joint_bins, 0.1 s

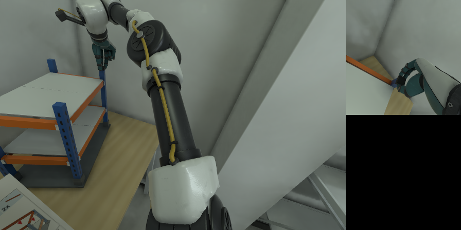R joints -23 136 36 -58 68 -141, 543 -651 347, 1 0 -100, 33 -94 0, 21, tips 15 27 124, 24 63 125, 6 63 125, -9 39 59, -21 38 54. Torso joints 185. Base. Head -76 29. Camera 114 -93 555, 10 -85 -53, -95 -24 20

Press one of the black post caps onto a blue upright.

128 128 128 128 128 128 17 128 128 128 128 128 128 128 128 128 128 128 128 128 128 128 128 128 128 128 128 128
